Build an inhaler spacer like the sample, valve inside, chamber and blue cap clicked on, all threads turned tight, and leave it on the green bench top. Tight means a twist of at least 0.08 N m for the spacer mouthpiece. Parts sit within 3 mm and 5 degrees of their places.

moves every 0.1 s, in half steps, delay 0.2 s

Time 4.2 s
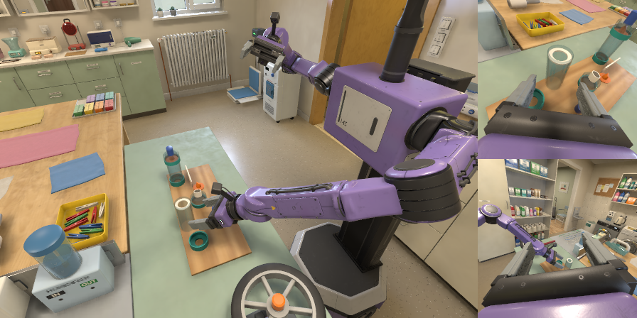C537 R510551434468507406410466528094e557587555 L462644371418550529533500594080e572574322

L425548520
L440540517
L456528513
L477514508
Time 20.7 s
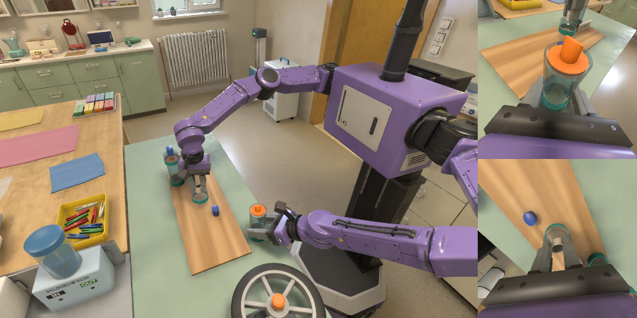C537 R460642398499600500400499492024e517576458 L504655368424548544550500587051e604586301

R589402441500390498500
R595408438500388498500
R602422433502386500500
R609438428500384500500
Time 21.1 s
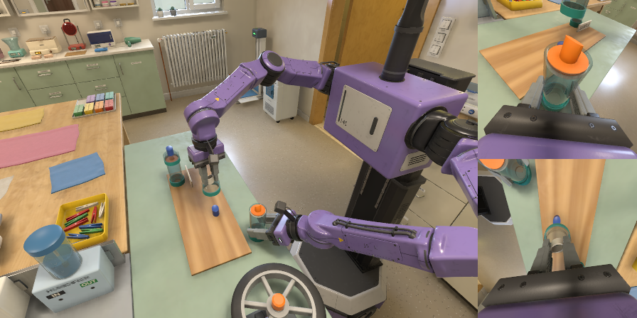C537 R473626389499600499420499440024e519564459 L504655368424548544550500587051e604586301

R615458424500384500500
R617476422500386498500
R613494426500396498500
R602510433500408498500
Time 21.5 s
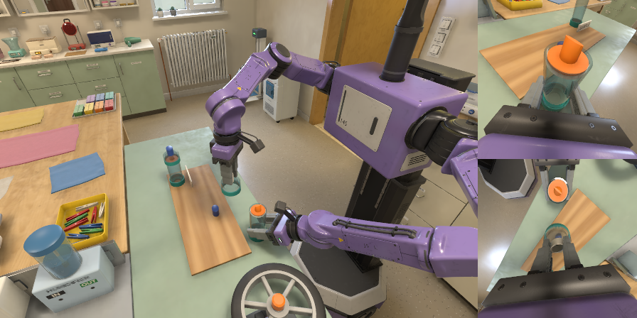C537 R490616378499600499472499404024e524557455 L504655368424548544550500587051e604586301

R576526450500430500500
R546540469500458500500e511510477
R520540486
hold
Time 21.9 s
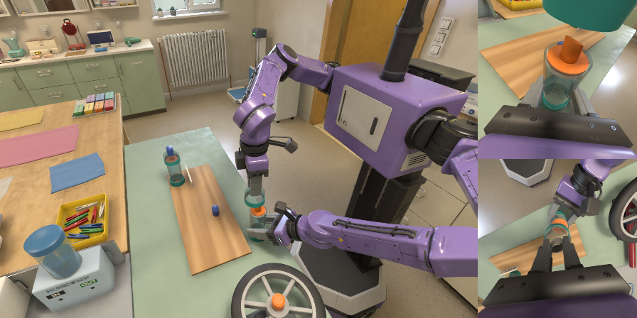C537 R506618367500600500520500402024e528557448 L504655368424548544550500587051e604586301

R502514500
hold
hold
hold
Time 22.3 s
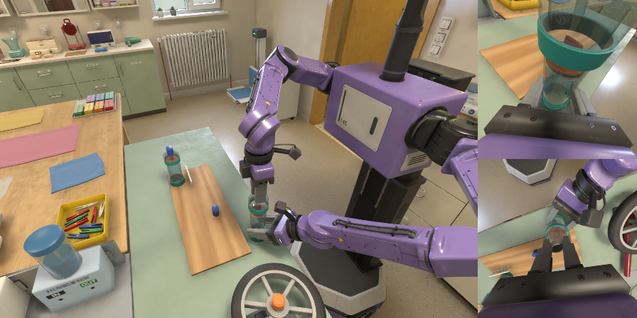C537 R507622366500600500525500403024e529558447 L504655368424548544550500587051e604586301

R498508500
R496516500
R496522500
R498522500
R500520500
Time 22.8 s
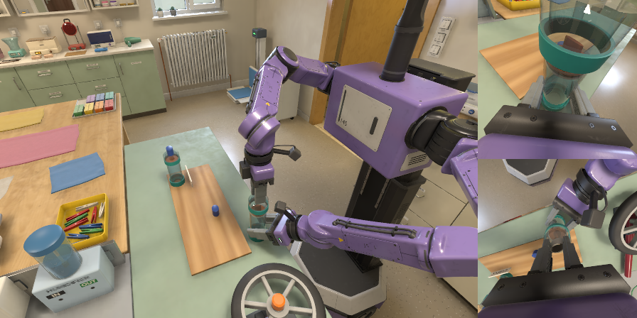C537 R507623367500600500525500403024e528558447 L504655368424548544550500587051e604586301

R500518500500506500500
R500512500500546500500
R498508500500590500500
R500504500500626500500
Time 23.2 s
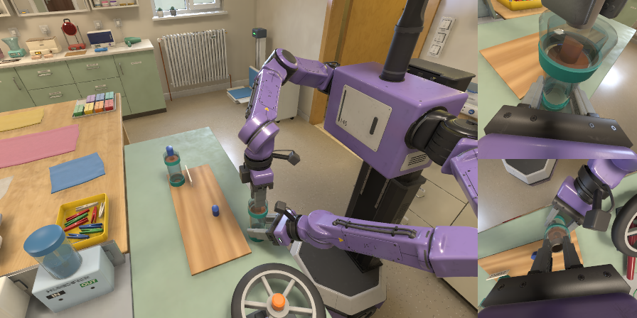C537 R507626366500600500524500403024e528560447 L504655368424548544550500587051e604586301

R498504500500642500500
R498504500500648500500
R498504500500650500500
R498504498500650500500e506494497
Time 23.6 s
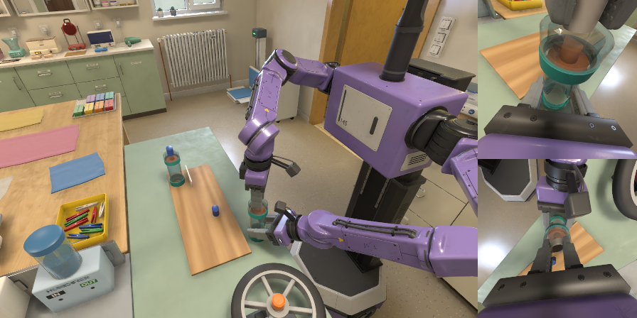C537 R507627367500600500468500405024e528560447 L504655368424548544550500587051e604586301

R498504498500652500500
R498504498500652500500
R498504498500652500500
R498504498500650500500
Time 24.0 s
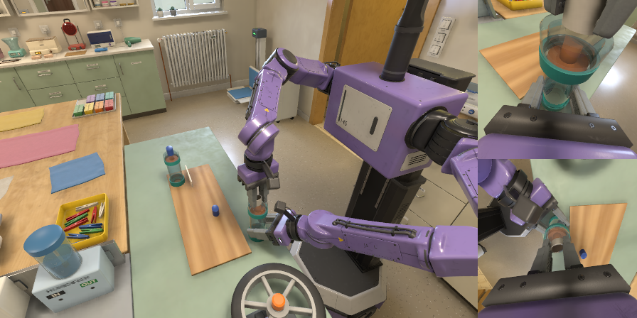C537 R507627367500600500409500459024e528559447 L504655368424548544550500587051e604586301

R498504498500650500500
R498504498500650500500
R498504498500652500500e506492497
R498504498500652500500
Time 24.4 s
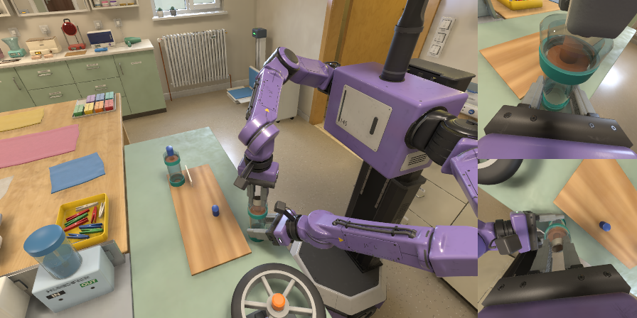C537 R507627367500600500409500540024e529559446 L504655368424548544550500587051e604586301

R498504498500652500500
R498504500500650500500
R498504500500650500500
R498504500500650500500
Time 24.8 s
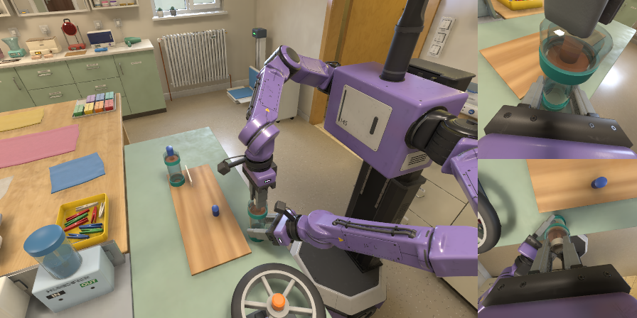C537 R507627367500600500468500595024e530558446 L504655368424548544550500587051e604586301

R498504500500652500500e509492493
R498504500500652500500
R498504500500652500500
R498504500500650500500
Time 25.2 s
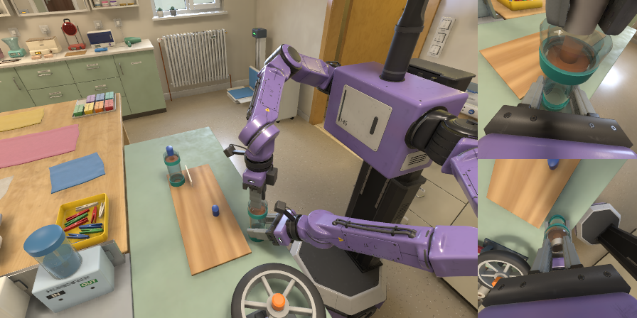C537 R507627367500600500549500587024e530557445 L504655368424548543550500587051e604586301

R498504500500644500500
R498504500500604500500
R498504500500560500500
hold
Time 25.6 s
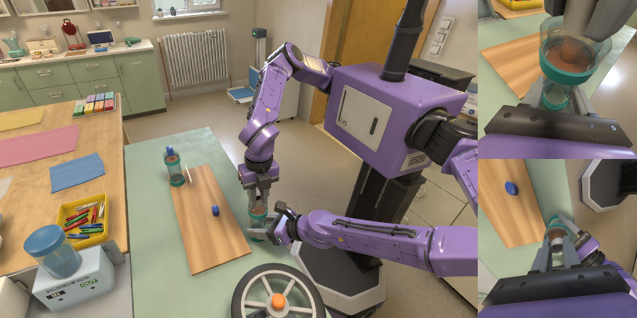C537 R507627367500600500597500524024e532555445 L504655368424548543550501587051e604586301

hold
hold
hold
R498504500500500500514
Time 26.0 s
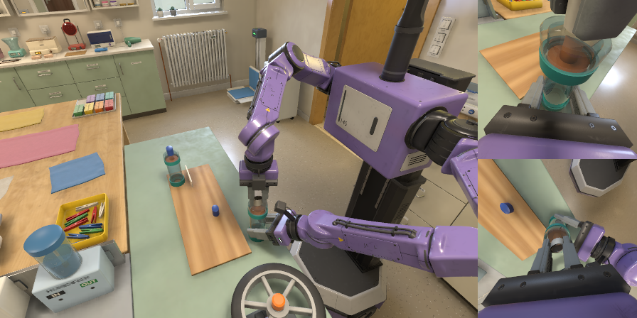C537 R507627367500600500600500498024e532555444 L504655368424548543550501587051e604586301

hold
hold
hold
R500500500500478500500
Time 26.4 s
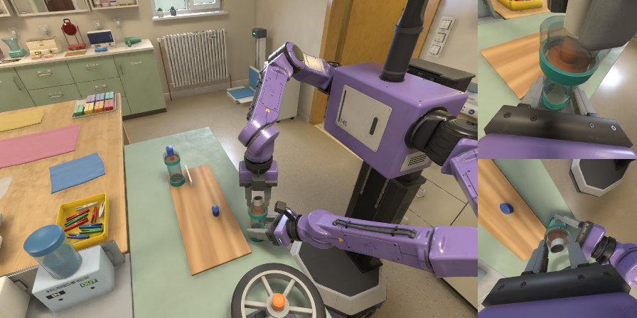C537 R507628367500600500600500498038e532555444 L504655368424548544550500587051e604586301

R500500500500436500500
R500500500500396500500e498502502
R500498500500372500500
R500498500500364500500
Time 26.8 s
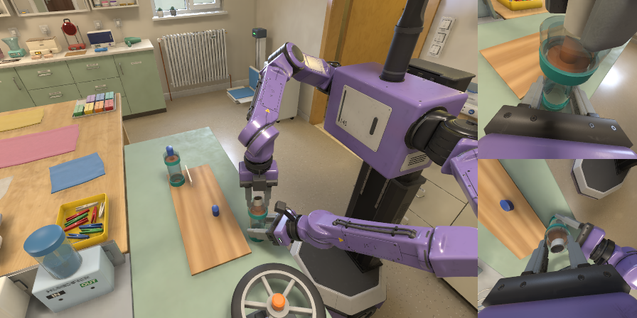C537 R507628367500600500600500509038e532555445 L504655368424548544550500587051e604586301

R500498500500362500500
R498500500500360500500
R498500500500360500500
R500500500500358500500
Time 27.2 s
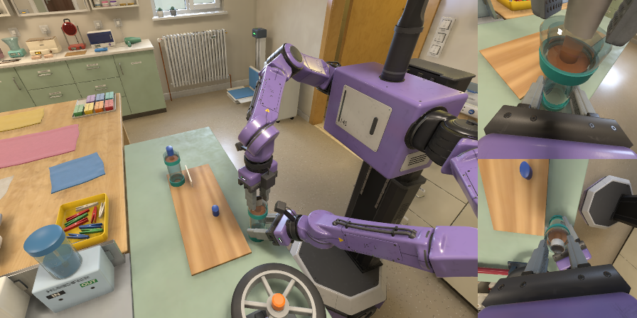C537 R507628367500600500569500572038e531556445 L504655368424548544550500587051e604586301

R500500500500360500500
R500498500500360500500
R498498500500360500500
R498498500500358500500e498502502
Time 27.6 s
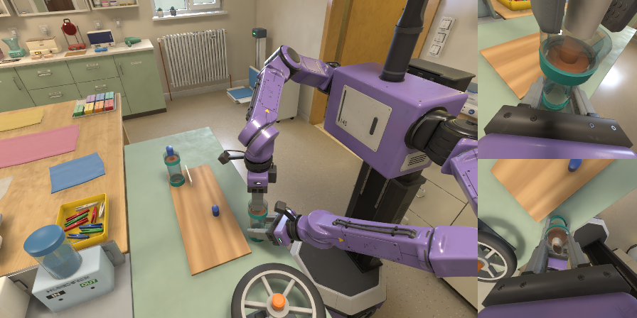C537 R507628367500600500498500600038e530558446 L504655368424548544550500587051e604586301

R500500500498358500500
R500500500498360500500
R500500500500360500500
R500500500500360500500
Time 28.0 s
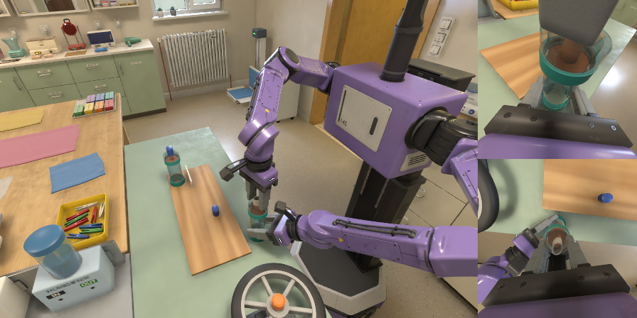C537 R507627367500600500428500570038e529558446 L504655368424548544550500587051e604586301

R500500500500358500500
R500500500500358500500
R498500500500360500500
R500500500500360500500e500500500
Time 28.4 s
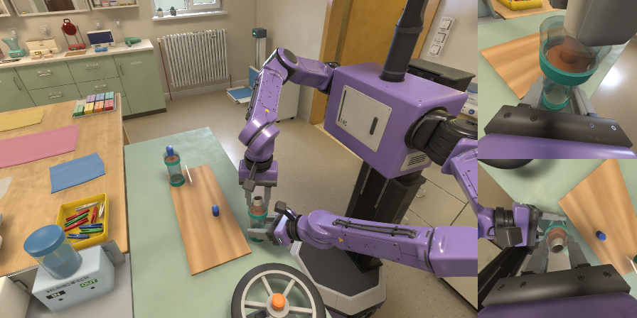C537 R507627366500600500400500500038e528559447 L504655368424548544550500587051e604586301

R500498500500360500500
R500498500500360500500
R500498500500360500500
R498500500500382500500
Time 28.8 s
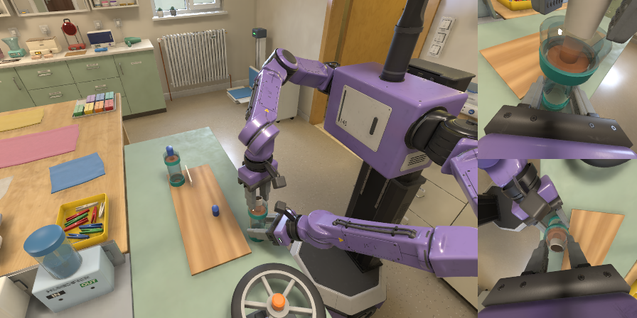C537 R507627367500600500429500429038e528560447 L504655368424548544550500587051e604586301

R498500500500424500500
hold
R500500500
R500500500500496500500
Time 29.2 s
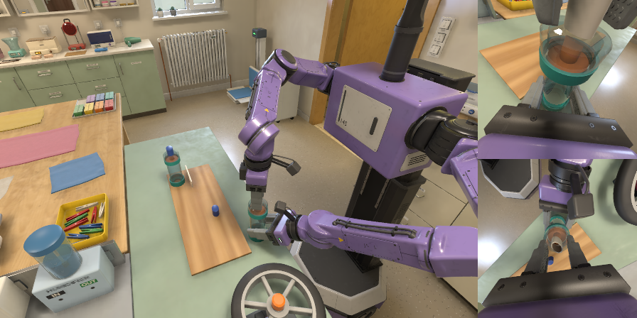C537 R507627367500600500488500401038e527560447 L504655368424548544550500587051e604586301

hold
hold
R500500500500500500462
hold
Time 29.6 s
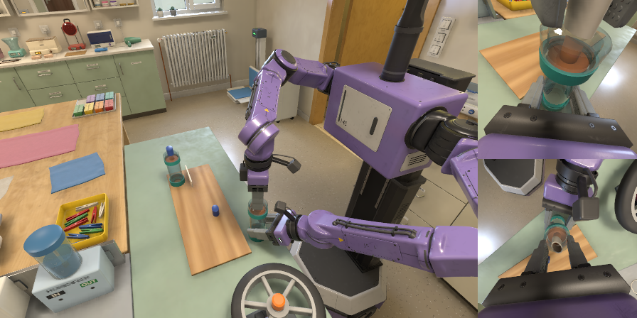C537 R507627367500600500494500400038e527560447 L504655368424548544550500587051e604586301

hold
hold
R500500500500508500500
R500500500500546500500
R500502500500588500500
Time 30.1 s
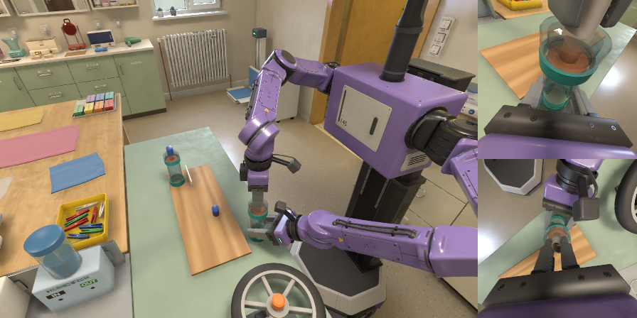C537 R507627367500600500494500400017e527560447 L504655368424548544550501587051e604586301

R500502500500622498500
R500502500500638498500e505494494
R500502498500644500500
R500502498500646500500
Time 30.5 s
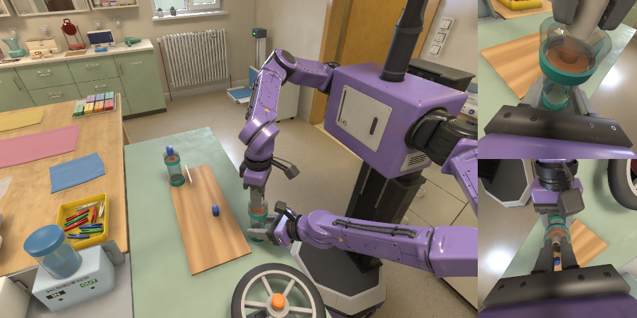C537 R507627367500600500458500409017e527560447 L504655368424548544550500587051e604586301

R498502498500646500500
R498502500500646500500
R498502500498646500500
R498502500498648500500
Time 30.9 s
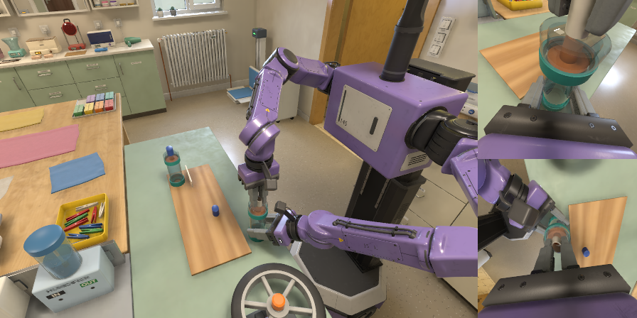C537 R507627367499600500406500467017e528559446 L504655368424548544550500587051e604586301

R498502498498648500500
R498502498500648500500e509492495
R498502498500646500500
R498502498500646500500
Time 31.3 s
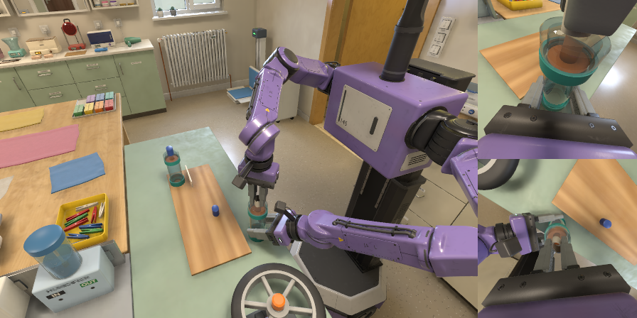C537 R507627367500600500411500546017e528559446 L504655368424548543550500587051e604586301

R498502498500646500500
R498502500500646500500
R496504500500648500500
R496504500500648502500
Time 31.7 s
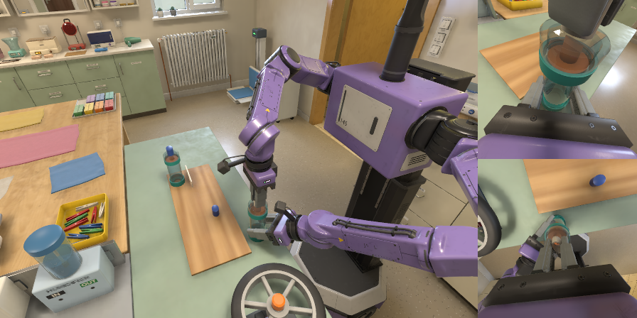C537 R507627367500600501472499596017e530558446 L504655368424548544550500587051e604586301

R496504500500648502500e508490497
R498504500500646502500
R498504500500646500500
R498504500500642500500
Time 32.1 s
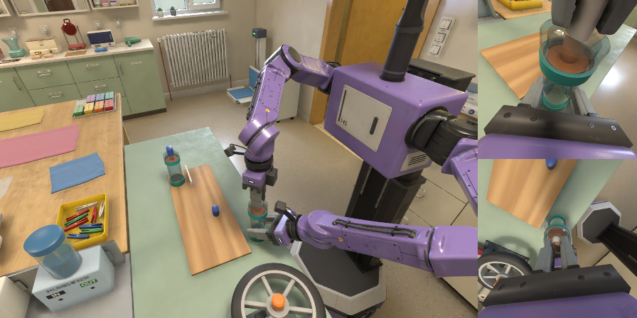C537 R507627367500600500551499586017e530557445 L504655368424548543550501587051e604586301

R498504500500626500500
R498504500500600500500
R498504500500566500500
hold
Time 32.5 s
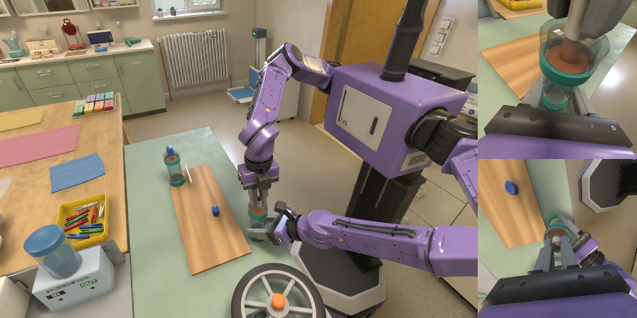C537 R507627366500600500597500526017e532555445 L504655368424548544550501587051e604586301

hold
L498504500500496500490
hold
hold
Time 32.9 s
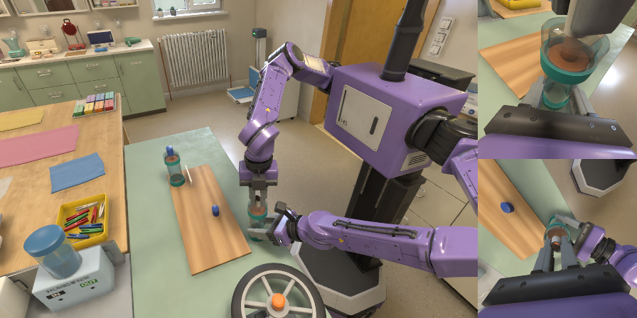C537 R507627367500600500600500499018e532555445 L505655368425548545551500586050e604586301

hold
hold
R500502500500502500520
hold
hold
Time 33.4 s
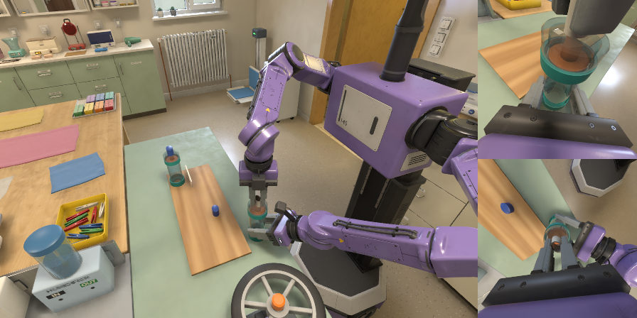C537 R507627367500600500600500498020e532555445 L505655368425548544551500586050e604586301

hold
R496480502498496500500
R491442507498490502500
R478428520491468507500
R460442534484436518500e484448573
